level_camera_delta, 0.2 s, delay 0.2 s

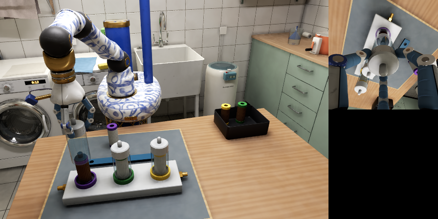R -273 388 625, -1 100 -1, -5 1 100, 52, tips 0 -34 146, 29 16 146, -29 17 146. Base. Camera 1507, -1 47 88, 100 2 0

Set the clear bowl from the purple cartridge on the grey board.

R491436530500521500485t500515495i481488492m519488492 B500500500
